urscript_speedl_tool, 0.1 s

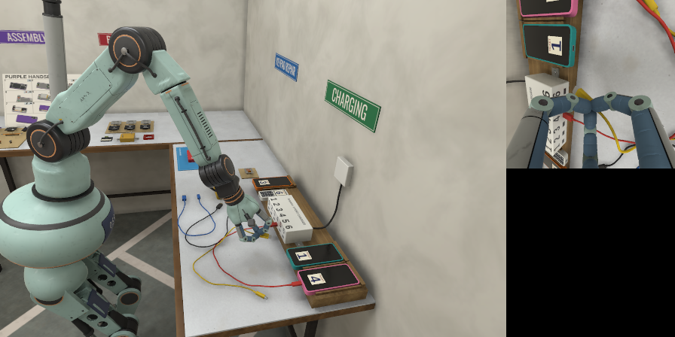R 52 619 758, 50 87 6, -86 48 18, 1, tips 0 -7 131, 8 4 132, -9 4 132. Base. Camera 708, 2 46 89, 100 -5 0

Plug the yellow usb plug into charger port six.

speedl(in_tool([-0.040, 0.018, 0.036, 0.14, -0.17, -0.44]), a=5)
rq_move(255)
set_thumb([0.000, 0.000, 0.000])
set_index([0.000, 0.000, 0.000])
set_middle([0.000, 0.000, 0.000])
set_base([0.000, 0.000, 0.00])
